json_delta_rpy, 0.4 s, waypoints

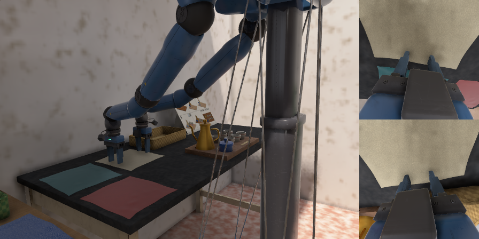R 639 -103 824, 1 1 -100, 100 2 1, 50. L 633 93 823, 0 0 -100, -100 -2 0, 51. Base. Camera -399 949 1255, 59 -79 -18, -80 -59 -3

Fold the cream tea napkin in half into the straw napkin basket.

{"right": {"position": {"x": 0.3, "y": 0.1, "z": -13.6}, "rotation": {"roll": 0.0, "pitch": -0.2, "yaw": 0.0}}, "left": {"position": {"x": 0.6, "y": 0.1, "z": -12.7}, "rotation": {"roll": 0.0, "pitch": -0.1, "yaw": 0.0}}, "base": {"forward": -0.2, "left": 0.6, "turn_left": 0.0}}
